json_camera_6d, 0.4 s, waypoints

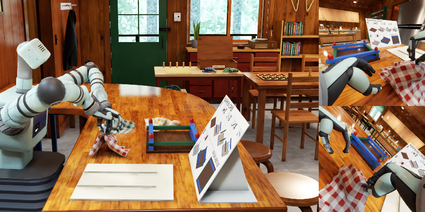R -223 113 1711, 2 94 33, 98 -9 19, 0, tips 14 28 104, 18 38 104, 3 38 105. L -214 102 1857, -7 85 -52, -99 -2 10, 34, tips 13 -16 104, 18 -62 105, 3 -63 106. Base. Camera 1626, 0 -97 -24
{"right": {"position": [-0.223, 0.113, 1.711], "rotation": [-0.209, -0.321, 0.924, 0.978, -0.087, 0.191], "gripper": 0.000, "thumb": [0.014, 0.028, 0.104], "index": [0.018, 0.038, 0.104], "middle": [0.003, 0.038, 0.105]}, "left": {"position": [-0.214, 0.102, 1.857], "rotation": [-0.073, -0.528, -0.846, -0.995, -0.021, 0.099], "gripper": 0.034, "thumb": [0.013, -0.016, 0.104], "index": [0.018, -0.062, 0.105], "middle": [0.003, -0.063, 0.106]}, "base": [0.000, 0.000, 0.000]}

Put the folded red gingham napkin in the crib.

{"right": {"position": [-0.223, 0.113, 1.711], "rotation": [-0.208, -0.321, 0.924, 0.978, -0.087, 0.190], "gripper": 0.000, "thumb": [0.016, 0.056, 0.091], "index": [0.015, 0.021, 0.095], "middle": [0.004, 0.029, 0.099]}, "left": {"position": [-0.217, 0.142, 1.812], "rotation": [-0.075, -0.536, -0.841, -0.995, -0.018, 0.100], "gripper": 0.034, "thumb": [0.013, -0.016, 0.104], "index": [0.018, -0.063, 0.106], "middle": [0.004, -0.062, 0.106]}, "base": [0.000, 0.000, 0.000]}
